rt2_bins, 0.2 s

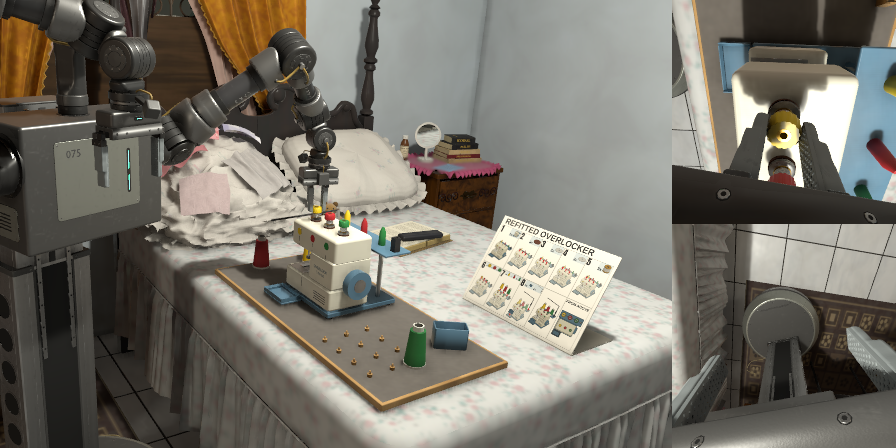R 371 -110 1223, 0 0 -100, 0 -100 0, 110. L 257 663 977, 1 -1 -100, 54 84 0, 29. Base. Camera 1323 -886 1529, -51 80 -30, 83 56 7

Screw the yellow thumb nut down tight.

0 128 128 128 128 128 128 0 128 128 128 128 128 39 206 128 128 128
